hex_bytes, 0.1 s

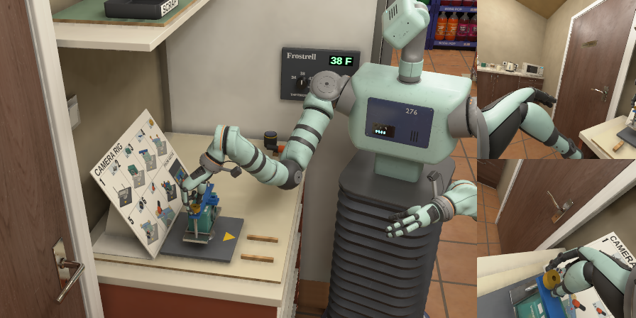R -123 788 1186, 0 100 0, -94 0 -33, 4, tips -2 27 105, 27 51 105, 5 38 58. L 368 769 1078, -87 45 19, 33 25 91, 81, tips 13 10 103, 18 -89 104, 3 -89 105. Base. Camera 952, 0 48 88, 100 1 0

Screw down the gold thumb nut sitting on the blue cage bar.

800800800800800800FFF8147EF8007EB8097FF800800800800800800800800800000800800800800800800800800800800800800
